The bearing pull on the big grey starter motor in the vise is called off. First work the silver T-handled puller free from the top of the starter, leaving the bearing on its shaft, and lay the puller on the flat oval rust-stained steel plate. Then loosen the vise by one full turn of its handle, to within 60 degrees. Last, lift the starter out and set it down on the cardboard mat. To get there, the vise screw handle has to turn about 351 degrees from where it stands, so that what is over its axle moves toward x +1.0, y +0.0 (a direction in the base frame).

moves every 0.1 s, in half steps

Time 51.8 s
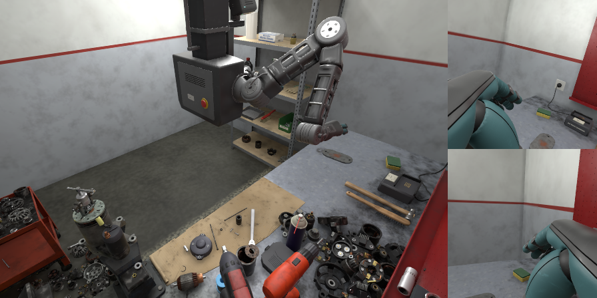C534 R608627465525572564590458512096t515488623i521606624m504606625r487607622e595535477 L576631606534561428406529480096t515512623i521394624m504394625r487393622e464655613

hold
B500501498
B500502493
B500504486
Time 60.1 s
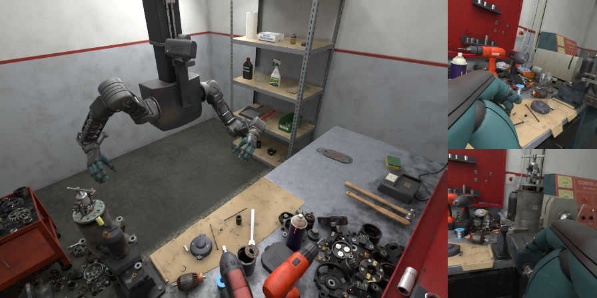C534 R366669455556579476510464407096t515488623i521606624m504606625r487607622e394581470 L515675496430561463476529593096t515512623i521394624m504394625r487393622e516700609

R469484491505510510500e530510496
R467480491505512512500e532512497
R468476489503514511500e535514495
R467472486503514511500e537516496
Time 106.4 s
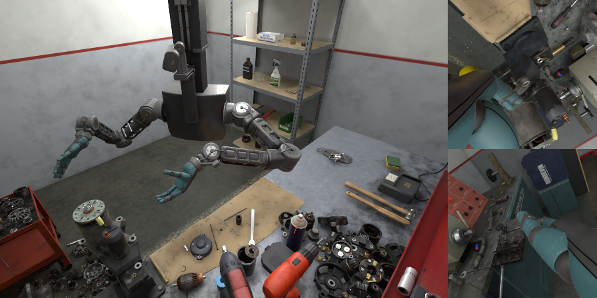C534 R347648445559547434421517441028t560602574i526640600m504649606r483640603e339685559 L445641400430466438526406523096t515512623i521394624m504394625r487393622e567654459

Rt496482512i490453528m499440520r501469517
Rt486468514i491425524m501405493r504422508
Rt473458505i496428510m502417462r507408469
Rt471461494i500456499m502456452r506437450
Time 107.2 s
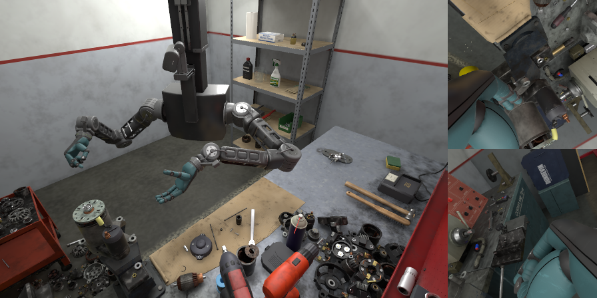C534 R347648445559547434421517441000t523546581i517551625m506543575r490540569e339685559 L445641400430466438526406523096t515512623i521394624m504394625r487393622e567654459

Rt498498499i501496499m500500499 B500500503
B500500509
B500500515
B500500520
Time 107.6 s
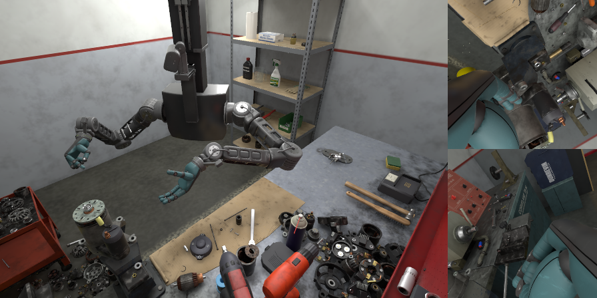C534 R349648443561547436422517439000t521544580i518548625m506543574r490540566e339685556 L448641400431466436525406523096t515512623i521394624m504394625r487393622e569654461

B501500526
B501501531
B500501536
B500501541
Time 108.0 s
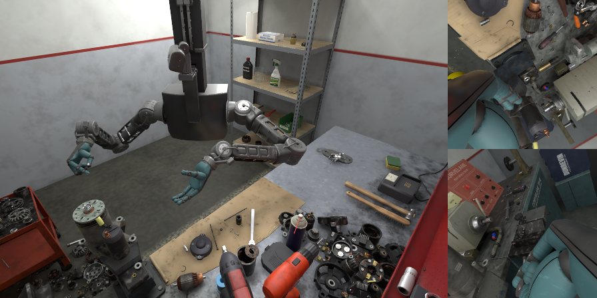C534 R360648431567547442429517432000t521544580i518548624m506543574r490540566e338685545 L463641399438466429522406526096t515512623i521394624m504394625r487393622e576654470

B501500547
B501500552
B501501556
B501501560
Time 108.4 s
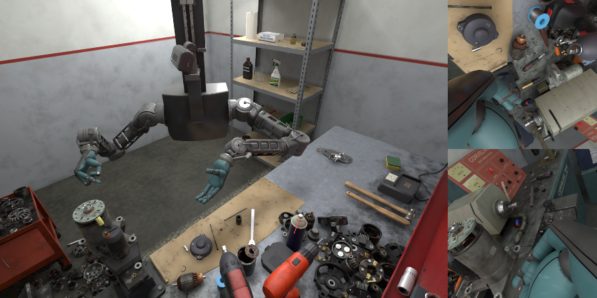C534 R376648419574547452439517423000t521544580i518548624m506543574r490540566e340685526 L482641400448466422519406528096t515512623i521394624m504394625r487393622e585654488

B501501564
B501501568
B502501572
B502501575
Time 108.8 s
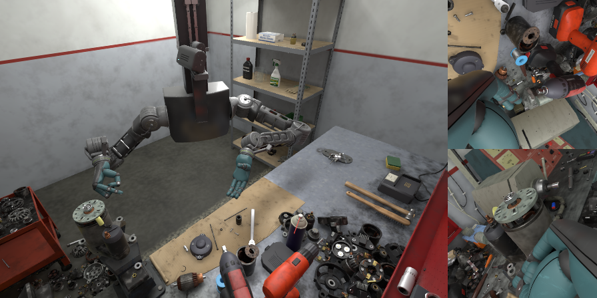C534 R406648402583547469457517411000t521544580i518548624m506543574r490540566e345685502 L514641408466466412512406532096t515512623i521394624m504394625r487393622e594654512

B502501578
B502501581
B502501584
B502501585
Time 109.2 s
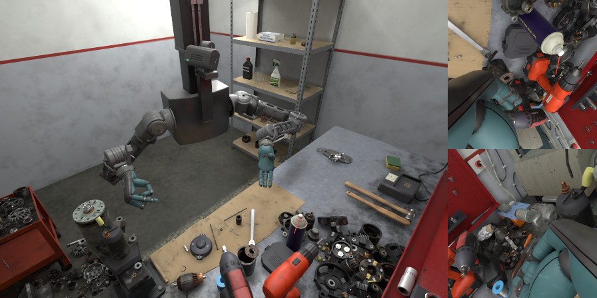C534 R441648392588547490479517404000t521544580i518548624m506543574r490540566e359685476 L545641423488466407504406534096t515512623i521394624m504394625r487393622e598654543

B502500587
B502500588
B503500589
B503500589
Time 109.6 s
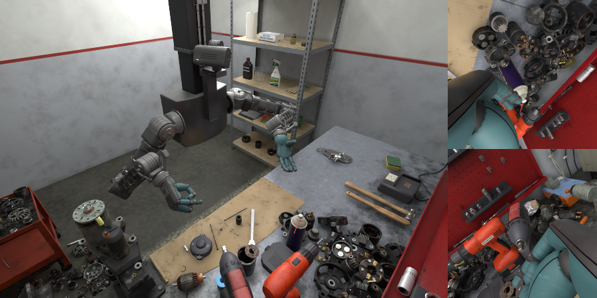C534 R481648390588547512505518402000t521544580i518548624m506543574r490540566e379685450 L573641447512466407496406534096t515512623i521394624m504394625r487393622e594654576

B503500590
B502500590
B502500590
B503500589
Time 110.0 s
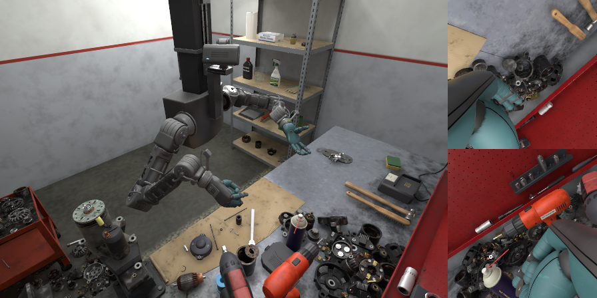C534 R520648399581547535530517406000t521544580i518548624m506543574r490540566e406685431 L594641478536466413487406531096t515512623i521394624m504394625r487393622e581654608

B503499587
B502499586
B502499584
B502499582
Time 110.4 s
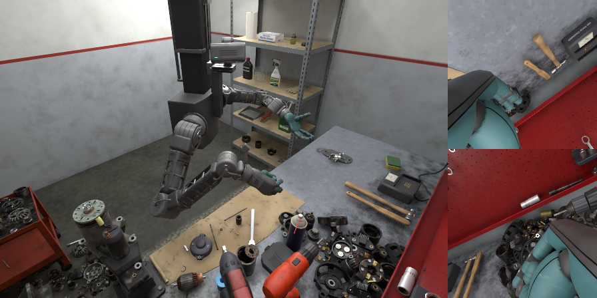C534 R553648416570547554552518417000t521544580i518548624m506543574r490540566e436685419 L606641511556466425480406527096t515512623i521394624m504394625r487393622e561654634

B502499579
B501499576
B501499573
B501499570
